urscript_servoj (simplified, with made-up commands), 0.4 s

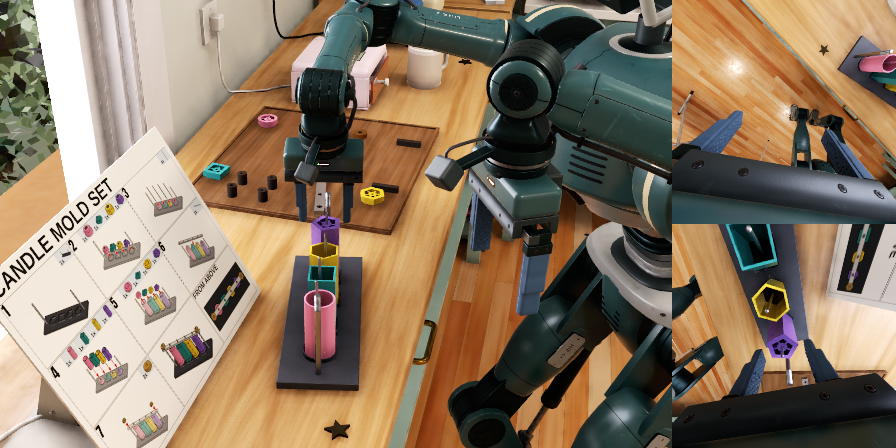R joints 104 18 -99 85 -78 96 -7, 473 -72 135, -4 -15 -99, 96 -28 0, 54. L joints 149 63 -124 105 -61 104 -143, 381 336 284, 0 0 -100, 0 -100 0, 110. Torso joints 369. Base. Camera 733 1017 786, -21 -83 -51, -97 24 0
right: servoj([1.8142, 0.3124, -1.7266, 1.4907, -1.3558, 1.6715, -0.1308])
right: rq_move(129)
left: servoj([2.6026, 1.0979, -2.1658, 1.8248, -1.0712, 1.8080, -2.4896])
left: rq_move(0)
set_torso([0.369])
set_base([0.000, 0.000, 0.0000])

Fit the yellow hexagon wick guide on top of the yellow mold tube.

right: servoj([1.8882, 0.4429, -1.6730, 1.6141, -1.3015, 1.7372, -0.1386])
right: rq_move(125)
left: servoj([2.6025, 1.0960, -2.1654, 1.8249, -1.0704, 1.8077, -2.4882])
